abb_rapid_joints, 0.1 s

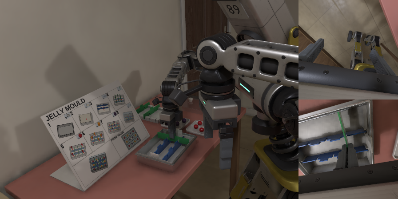R joints 81 64 -94 131 -101 84 104, 321 -223 62, -1 0 -100, -59 -81 0, 2. L joints -5 119 35 124 -50 95 -134, 289 281 315, 0 0 -100, 0 -100 0, 110. Torso joints 403. Base. Camera 441 780 647, -3 -92 -38, -99 7 -8
T_ROB_R: MoveAbsJ [80.5,64.0,-93.6,131.1,-100.8,83.7,104.0], vmax, fine, tool0;
T_ROB_R: g_MoveTo 2.2;
T_ROB_L: MoveAbsJ [-4.6,119.4,34.8,123.5,-49.6,95.0,-134.2], vmax, fine, tool0;
T_ROB_L: g_MoveTo 110.0;
Set_torso [403.2];
Set_base [0.0,0.0,0.0];

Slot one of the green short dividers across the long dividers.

T_ROB_R: MoveAbsJ [79.8,63.8,-94.0,131.1,-101.7,83.2,104.3], vmax, fine, tool0;
T_ROB_R: g_MoveTo 0.2;
